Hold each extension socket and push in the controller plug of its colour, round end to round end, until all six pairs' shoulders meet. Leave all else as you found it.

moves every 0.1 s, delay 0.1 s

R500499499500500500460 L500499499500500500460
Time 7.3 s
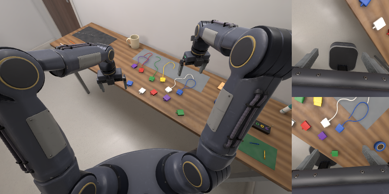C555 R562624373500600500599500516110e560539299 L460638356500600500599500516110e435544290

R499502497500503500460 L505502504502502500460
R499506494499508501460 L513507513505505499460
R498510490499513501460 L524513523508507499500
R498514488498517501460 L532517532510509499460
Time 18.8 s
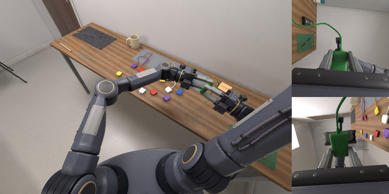C555 R569616340428500570500600499038e588543284 L579616345591500459500400501037e461606327

R497499498
R499499498500500500500
R505499493 L501499499504501501500
R512499486 L503499499510502503500
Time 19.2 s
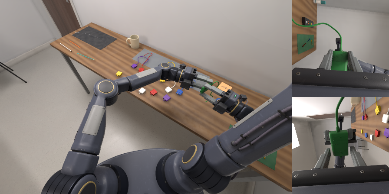C555 R569616340428500569500600500050e589543284 L580616346591500459500400501037e461606327

R515499484 L506499499515504505500
R513499486e503502503 L508499500517505506500
R507500491 L508500500518505506500
L507500500518505506500
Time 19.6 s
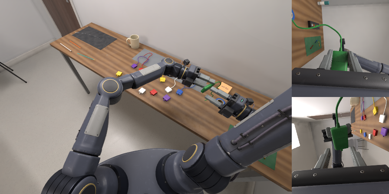C555 R574616335428500569500600500050e590543284 L582617346589513456505402482037e467601325

L506500500518505507500
L505500499519505507500
L503500499519505506500
L500501499519505506500
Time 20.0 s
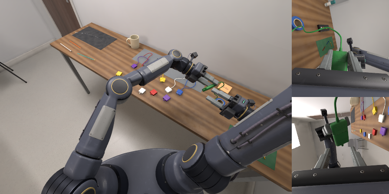C555 R575617334428500569500600500050e590544285 L585617346583533455512410457037e476595321

L498503498518505506500
L496504498518504506500
L493505497519505506500
L490505497519505507500
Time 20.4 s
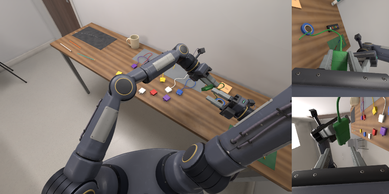C555 R575617334428500569500600500050e590544285 L585618346577551461515426434037e480589318

L487507496518505507500
R500499499500500499500 L484509496518505506500e485481498
R500503500497500496500 L479512496518505506500
R500508501494500492500 L475513495519505507500
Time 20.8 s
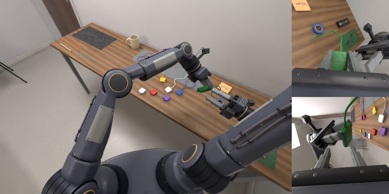C555 R575617334428500569500600500050e590544285 L580622346569566471516447416037e476580317

R500514503490499489500 L471517494519505507500
R501519505488499487500 L469520493518505506500
R502521507488499486500 L467524493518505506500
R501523507487499485500 L467528493518505507500
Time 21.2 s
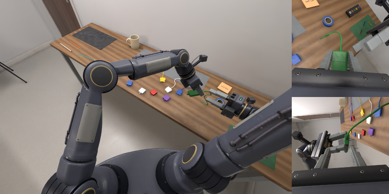C555 R575622336428519567514598488050e586541282 L569629344561578486513473405037e465570315

R500522508487499485500 L473535493516505506500
R500521509488499485500 L482540494513504505500
R499522511488499485500 L495545496508502503500
R497522513487499485500 L507546497
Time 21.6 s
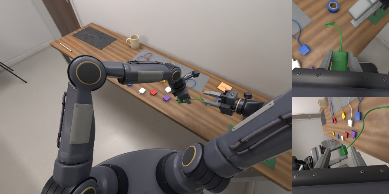C555 R576631339433541561531591473050e583538280 L559641342555584499508494400037e460564312

R496522515487499485500 L515547499
R495521516488499485500 L517545500
R494520516488499486500 L513541499
R494518516489500487500 L507536498
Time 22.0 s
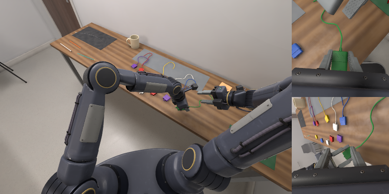C555 R575641346445567549552574457050e580537281 L563663341553585503507499400037e469574316

R494513514492500489500 L501524499
R494510511494500492500 L498516499500500500513
R497505506497500495500 L498507499
L499502499
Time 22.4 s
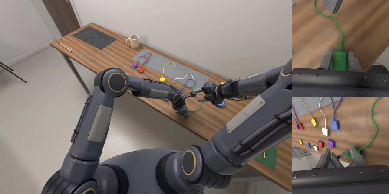C555 R573648352456581539562559449050e578538286 L565675341553585503507499400037e473581318

hold
hold
L499499499
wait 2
R493504506496501497500 L499489499
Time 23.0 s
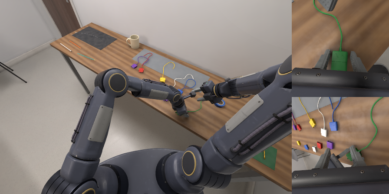C555 R573648353458582538563557448050e578538286 L565676341553585503507499400050e473581318

R486508514493503494500 L498479500500499500500
R477513523490505491500 L489476506500495501500
R473516527489506490500 L477482512499491503500
R469518531488507489500 L464489519497487505500
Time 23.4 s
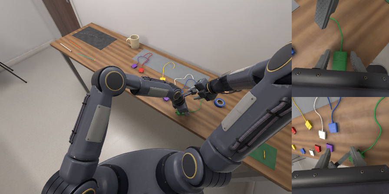C555 R568652358465588532565548441050e573539292 L564670342552585504509499400050e471577316

R470518531488507489500 L455496525496485506500
R470517530489507489500 L451499527497485506500
R470518530489507489500e439526539 L450499527497484506500
R471517529489507490500e440532535 L452500526497484506500
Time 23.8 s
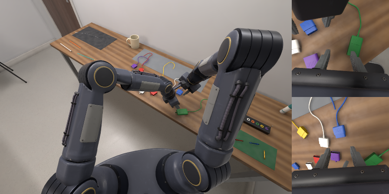C555 R556660371482596519565526428050e554545309 L547667352544589510529496404050e465570314

R471517530488506490500e444538533 L450500527497484507500
R478513523490505491500 L451500527497484507500
R484510516492504493500 L451499527497484507500
R492504507496503496500 L453499526497485506500
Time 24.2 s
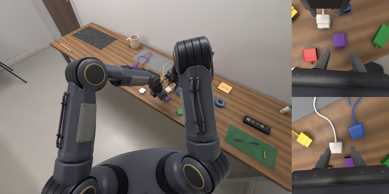C555 R545666383497600503560505420050e533558322 L527667363533593515551496414050e459566313

L451499527497484506500
L452500526497484506500
L452500526498484506500
L462500521498487506500
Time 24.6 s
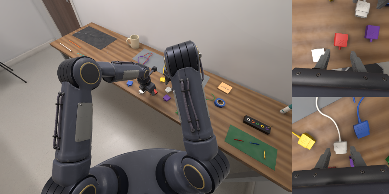C555 R543668385500600499558499419050e529562324 L507667375521596517569497428050e454566314

L473500515498490505500
L487499507499494503500
L495499501
hold
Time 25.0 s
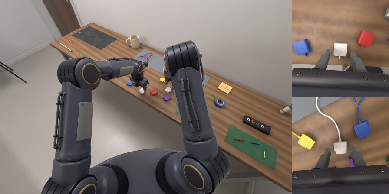C555 R543668385500600500558500419050e529562324 L495667381513598516579500439050e454568314

hold
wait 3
R501500499
hold
R500499499
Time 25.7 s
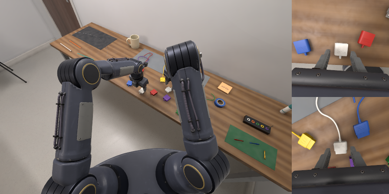C555 R543668385500600500558500419050e529562324 L495667381512598517579500439050e454568314

hold
hold
R500508499 L500508499
R500516499 L501516499
R500519499 L501520499
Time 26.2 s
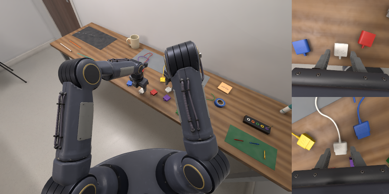C555 R543670385500600500558500419050e529562324 L495669381512598517579500439050e454568315

R499515499 L500515499
R499510499 L499510499
R499505499 L499506499
R500502499
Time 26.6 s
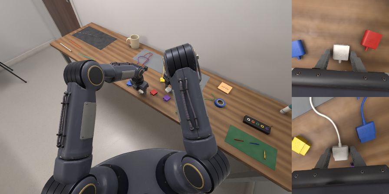C555 R543676385500600500558500419050e529566327 L496675381512598517579500439050e455572317

hold
hold
R500499499500499500477 L500499499500500500476
hold
hold
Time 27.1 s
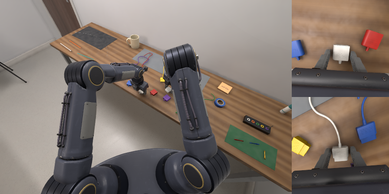C555 R543677385500600500559500419050e529566327 L496676381512598517579500439050e455572317

hold
hold
hold
hold
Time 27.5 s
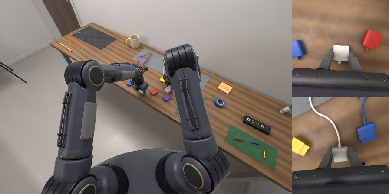C555 R543677385500600499559500419038e529566327 L496676381512598517579500439038e455572317

hold
R499487500 L500489499
R498475500501500501500 L500479499500499499500
R496461500503499504500 L500471500498498495500
R496454500506497508500 L500471501495498490500
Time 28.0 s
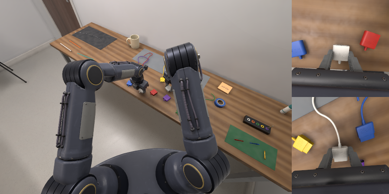C555 R543672385499600500559500419038e530564325 L496672381513598517580500440037e455570316

R495450501508495512500 L501473503493497486500
R496448502509494514500 L502475505492496483500
R496449502509493515500 L502478505492496482500
R495449502510493515500 L502478505492496482500
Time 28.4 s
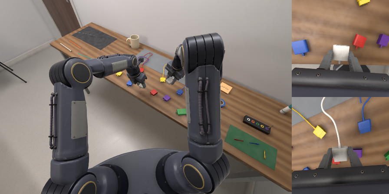C555 R541652386484598510563518424038e540550316 L496661383529595509581480444037e445570316

R495449501510494516500e529482478 L502478504492496482500
R494451502509494516500 L502477504492496482500
R490456506510493515500 L502477505492496482500
R485462510510493515500 L502477505492496482500
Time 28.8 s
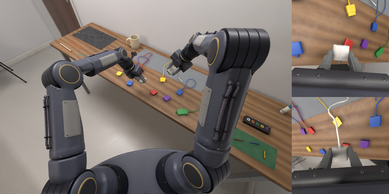C555 R539632387462590521563541434038e552542306 L497652385552585501575455452038e435575318

R480471513510493516500 L502477505492496481500
R477480516510494516500 L502477505492495482500
R475488517510494516500 L502477505492495482500
R475493517510494515500 L502478504492496482500
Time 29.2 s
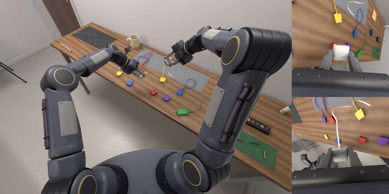C555 R532619393441576528557563447038e559542305 L498643388572569496563432463038e429582319

R476495517510494515500 L501477504492496482500
R476495516510494515500 L502477504492496482500
R477494516510494516500 L502476505492496482500
R478495515510493516500 L502477505492496482500
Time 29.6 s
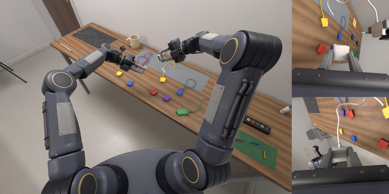C555 R522617400425558531546580462038e563548312 L499634390587548494546414476038e425588320

R479495515511493516500 L502476505492496482500
R480496514510494515500 L502477504492496482500
R479496512510494515500 L502476504492496482500
R480497510510494515500 L501478504492496482500
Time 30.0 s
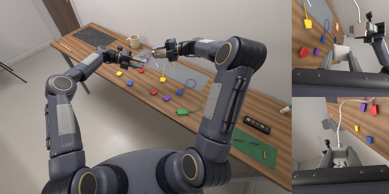C555 R513615407411535530529593478038e566557320 L500624393597524495523403489038e422595321

R481498506510494516500 L501481504493496484500
R483500502510494515500 L501487502495497488500
R485502498509495513500 L500493500497498493500
R488502495507496510500
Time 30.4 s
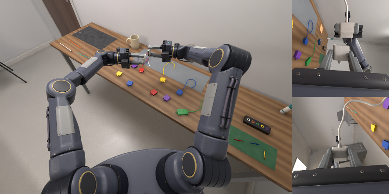C555 R506615410404511525510599493038e568568328 L500617395600502499502400499038e420600321

R492502495504498506500e497512508
R494501496
L500499499
hold
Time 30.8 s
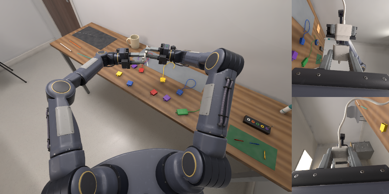C555 R502616409402500522500600500038e568573331 L500616395600500500500400500038e419601321

hold
hold
hold
hold
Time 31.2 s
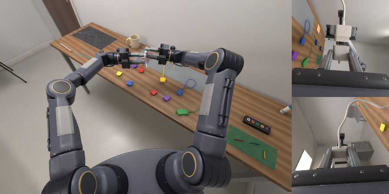C555 R502616409402500522500600500038e568573331 L501616395600500500500400500038e419601321

R499499498
R498499496
R497499493500500499500
R497499493
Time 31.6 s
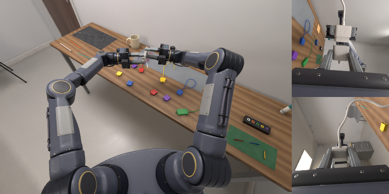C555 R501616409402500522500600500038e568572331 L501616395600500500500400500038e419601321

R498499493
R499499494
R499499494
R499499495500499500500
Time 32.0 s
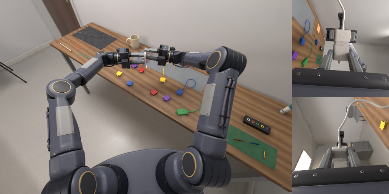C555 R500616406402501522501600500038e568571329 L501616395600500500500400500038e419601321

hold
hold
R498499494500498500500 L500499502500498500500
R498499491500497500500 L500499504500497500500
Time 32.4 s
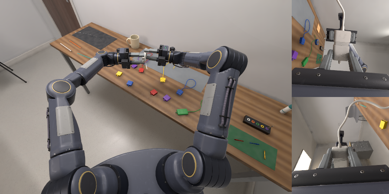C555 R500616406402502522502600500038e568570329 L501616394600500499500400500038e419601321

R497499488 L500499505
R496499487500496501500 L500499506500496500500
R495499487 L500499507
hold
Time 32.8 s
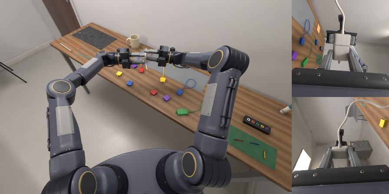C555 R500616404402502521502600500038e569569329 L501616395600500500500400500038e419600321

R496499493500498500500 L498499505500498500500
R497499495500499500500 L498499502
R498499498500500500500 L498499500500499500500
R499499500500501501500 L498499498500500500500
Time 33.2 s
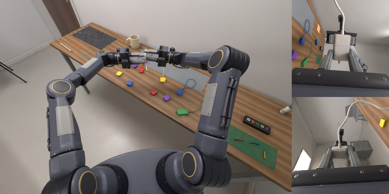C555 R500616404402502521502600500038e569569328 L501616394600500500500400500038e419600321

L499499498500501500500
hold
L500499497
hold
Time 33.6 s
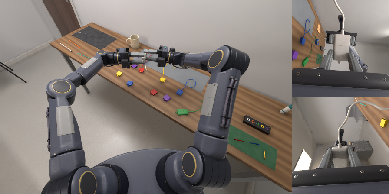C555 R500616404402501522501600500038e569569328 L501616395600500499500400500038e420600321

hold
hold
hold
hold
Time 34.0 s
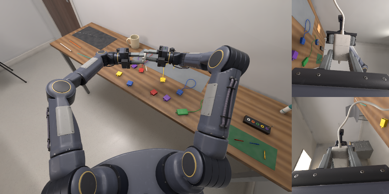C555 R500616404402501522501600500038e569569328 L501616395600500499500400501038e419600321

hold
hold
hold
hold
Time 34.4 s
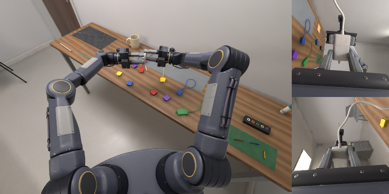C555 R500616404402501522501600500038e569569328 L501616395600500499500400500038e419600321

hold
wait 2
L500499497501500500512
Le499505501
L500499497500501499500
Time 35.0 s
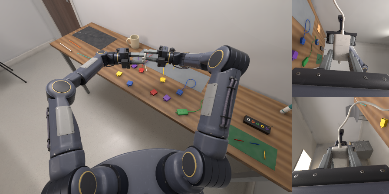C555 R500616404402501522501600500038e569569328 L501616395600501499501400500038e419600321

L499499498500501499500
hold
hold
hold
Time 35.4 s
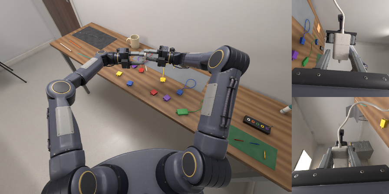C555 R500616404403501522501600500038e569569328 L500616394600500499500400500050e419601321

R500499501499500496500 L493499498
R501499503497501491500 L483499498
R501499505496502486500 L478499499
R502500506494502483500 L480499499
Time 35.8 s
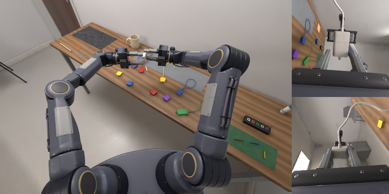C555 R500616405403507523507600498038e568567328 L497616394600500499500400500050e417601320

R503500508493503482500 L487500499
R504499509493503482500
R504500508494503482500 L500499498
R504500507494502481500
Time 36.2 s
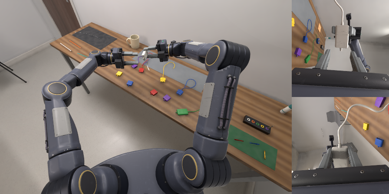C555 R502617409408532524530595488038e562561325 L492616395600500499500400500050e416602320

R504501506494502481500
R504502505493503482500
R505502504493503482500
R505502502494502482500
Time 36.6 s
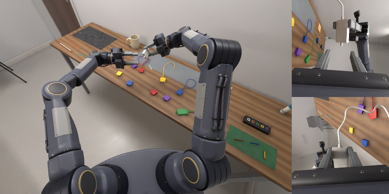C555 R503617412421557523553582478038e553558324 L492616394600500499500400500050e416602320

R505504501494502482500
R505505500493502482500
R506507498493503481500
R506509495494503481500
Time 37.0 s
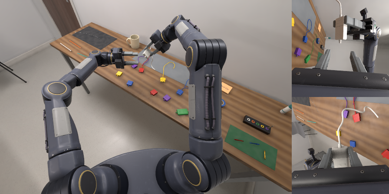C555 R506619413440578518571563469038e544559325 L492616394600500499500400500050e416602320

R506512491494502482500 L490499497500500502500
R506514487494502482500 L477498495500500504500
R504520482493502482500e472505497 L462497494501500506500
R502524476493502481500 L452496492501501506500
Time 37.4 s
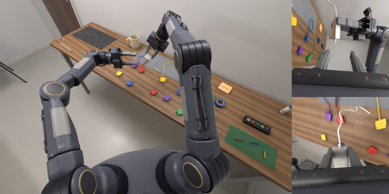C555 R508624410463592512584539462038e536561325 L488616394600502499502400500050e414600318

R501530473493503481500 L450496492501501507500
R499533473494503482500 L457497492501501508500
R496538475494502484500 L467496494501501508500
R491540479495501487500 L477497496501501507500
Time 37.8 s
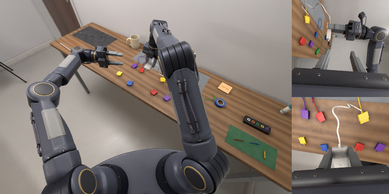C555 R509636400488599504589512456038e523561321 L469615391599512498512401499050e408596315

R486544483497501491500 L489496498501501507500
R483544487 L500496500501501508500
R482545491 L513496501501501508500
R481546493 L522496503501501508500
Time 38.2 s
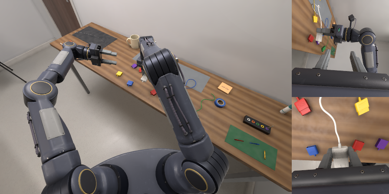C555 R504654394502600499589498454038e513567321 L463614391597523497523403497050e408593314

R484542494 L532496504501501508500
R490534494 L537496506501501507500
R494525494 L535497505501501506500
R497517495500500500512 L528498504501500505500
